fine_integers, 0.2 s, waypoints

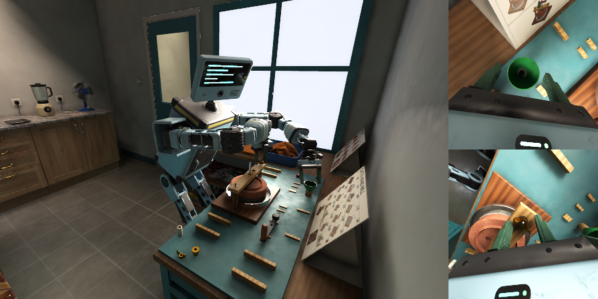R 414 69 178, 0 0 -100, 64 77 0, 46. L 683 141 97, 28 -38 -88, -81 -59 0, 86. Base. Camera 799 -945 651, -49 79 -35, 85 53 1
41442,6881,17823,10663,29543,-2,4606,68333,14146,9701,25410,-12954,6356,8551,0,0,0

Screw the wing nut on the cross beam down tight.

41419,6783,17823,10684,29535,11,605,68354,14078,9688,25414,-12958,6351,8550,0,-26,-1
